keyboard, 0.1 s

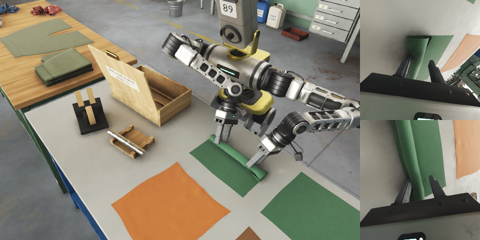R 165 749 737, -22 82 -53, -63 -53 -56, 47. L 269 748 620, -55 82 -14, -64 -53 -56, 46. Base. Camera 780, 0 66 76, 100 0 0

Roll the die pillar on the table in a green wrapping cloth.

R> a2 s1 x1 L> a1 s1 j1 x1
